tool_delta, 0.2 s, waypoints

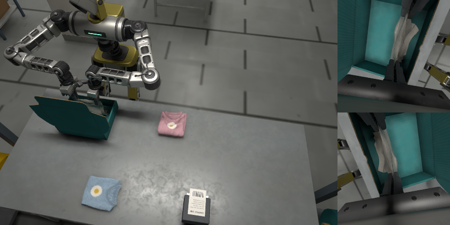R -516 1081 776, 8 98 -20, -19 -18 -97, 3. L -397 1081 756, -14 98 -16, 15 18 97, 3. Base. Camera 1207, 0 84 54, 100 0 0

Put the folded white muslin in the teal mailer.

R498513515497500500503 L497487515503500500497 B500500500
